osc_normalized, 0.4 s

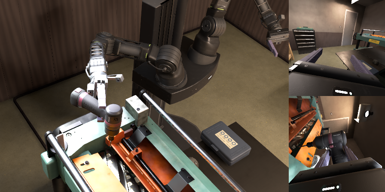R 196 -782 294, 74 -67 5, 2 11 99, 54. L 455 274 128, 76 -63 -14, -65 -75 -15, 110. Camera 858 -1438 1269, -43 58 -69, 76 64 7

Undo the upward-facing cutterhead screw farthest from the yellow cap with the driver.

[0.001, 0.000, -0.031, 0.000, 0.009, 0.000, 0.19, 0.000, 0.000, 0.000, 0.000, 0.000, 0.000, -1.00]
